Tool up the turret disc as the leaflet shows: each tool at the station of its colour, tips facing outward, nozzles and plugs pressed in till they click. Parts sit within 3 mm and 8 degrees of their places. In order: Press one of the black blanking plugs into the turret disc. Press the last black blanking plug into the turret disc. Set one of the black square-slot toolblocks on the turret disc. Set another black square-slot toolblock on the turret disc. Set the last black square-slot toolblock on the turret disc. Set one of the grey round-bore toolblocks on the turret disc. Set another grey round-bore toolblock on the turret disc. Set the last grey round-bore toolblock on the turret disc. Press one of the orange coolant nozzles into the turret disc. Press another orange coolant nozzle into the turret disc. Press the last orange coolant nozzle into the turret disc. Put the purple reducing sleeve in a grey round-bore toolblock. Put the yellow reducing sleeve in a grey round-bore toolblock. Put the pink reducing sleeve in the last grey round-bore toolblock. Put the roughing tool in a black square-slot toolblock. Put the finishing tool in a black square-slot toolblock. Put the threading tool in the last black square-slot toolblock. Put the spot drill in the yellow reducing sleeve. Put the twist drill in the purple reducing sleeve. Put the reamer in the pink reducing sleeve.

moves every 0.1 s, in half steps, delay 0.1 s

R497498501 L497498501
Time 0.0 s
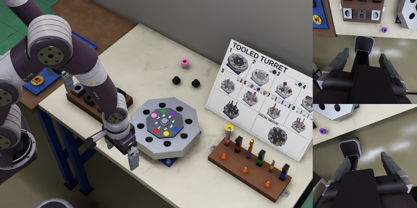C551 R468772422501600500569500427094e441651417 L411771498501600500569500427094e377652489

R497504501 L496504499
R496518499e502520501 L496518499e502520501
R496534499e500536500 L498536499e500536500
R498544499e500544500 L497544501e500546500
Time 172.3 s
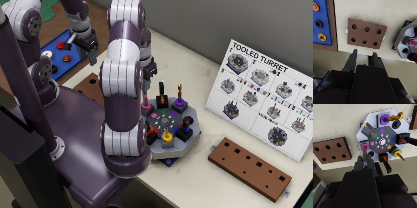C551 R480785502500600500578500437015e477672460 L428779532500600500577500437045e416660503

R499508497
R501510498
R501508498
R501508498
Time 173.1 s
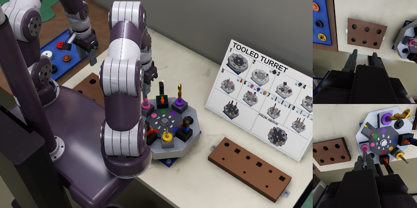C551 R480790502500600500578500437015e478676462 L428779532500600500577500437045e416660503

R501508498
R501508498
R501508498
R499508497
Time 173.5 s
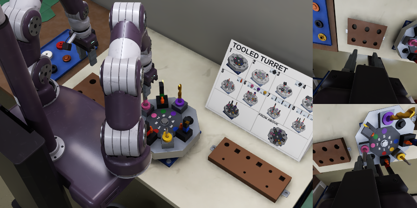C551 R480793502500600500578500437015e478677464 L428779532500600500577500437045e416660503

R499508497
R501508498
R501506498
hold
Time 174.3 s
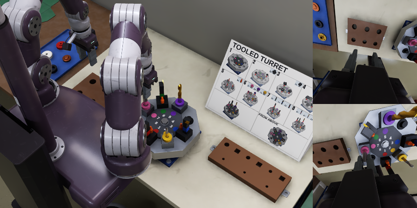C551 R480795502500600500578500437015e478679465 L428780532500600500577500437045e416660503

hold
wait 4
R499498497500500500512
R499500497
R501502498
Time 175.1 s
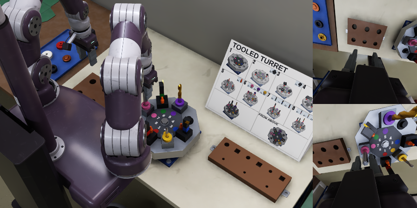C551 R480795502500600500578500437027e478679465 L428779532500600500577500437045e416660503

hold
R500496496
R500476496
R500452496
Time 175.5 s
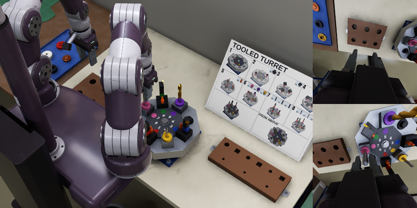C551 R480795502500600499578500437027e478679465 L428780532500600500577500437045e416660503

R501432496
R505428493
R516440481
R533456461
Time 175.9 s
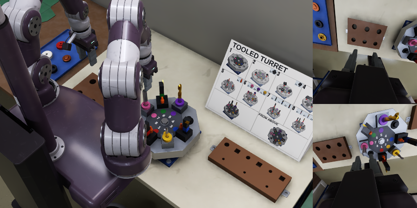C551 R481781501500600500578500437027e477671459 L428779532500600500577500437045e416660503

R553478437
R569492420
R577498410
R581500403
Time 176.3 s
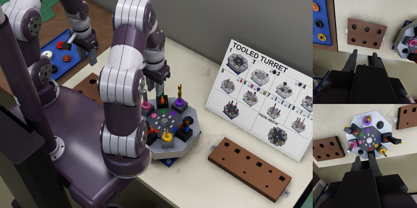C551 R493777488500600500578501437027e483664449 L429780532500600500577500437045e416660503

R583498400
R583498400
R585500400
R584500402
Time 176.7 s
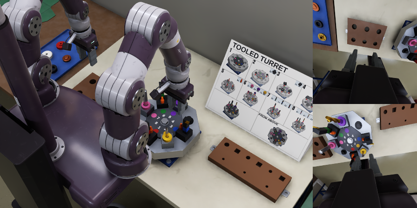C551 R511777467499600501578501437027e492660438 L429779532500600500577500437045e416660503

R585500400
R582500401498502499500
R579500404
R573500413
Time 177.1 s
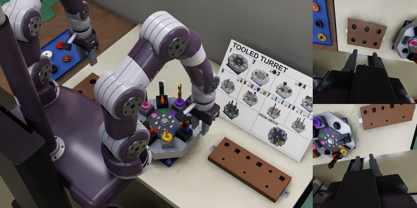C551 R529777447499600501577502437027e501659427 L429779532500600500577500437045e416660503

R558500430
R538500453
R519500475
hold
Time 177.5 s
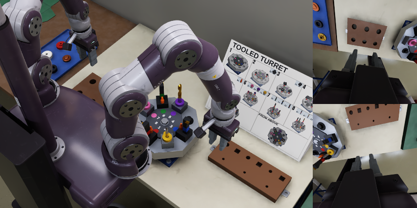C551 R540777434499600501577501437027e508660420 L429779532500600500578500437045e416660503

hold
R499500497
hold
hold
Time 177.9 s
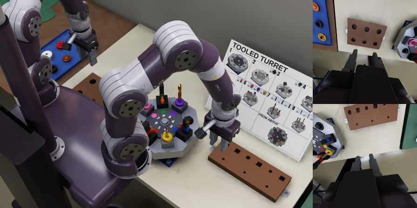C551 R541777434500600500577500437027e508660420 L429779532500600500577500437045e416660503

hold
hold
hold
hold
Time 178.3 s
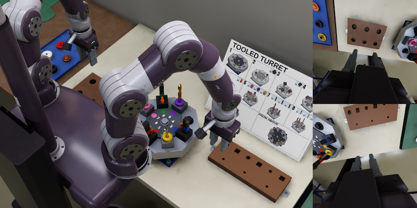C551 R541777433500600500577500437027e508660420 L429779532500600500577500437045e416660503

hold
hold
hold
hold
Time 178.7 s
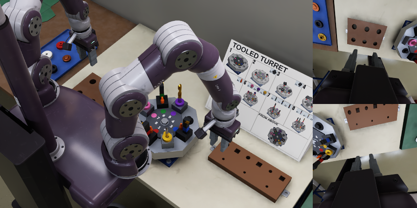C551 R541777433500600500577500437027e508660420 L429779532500600500577500437045e416660503

done
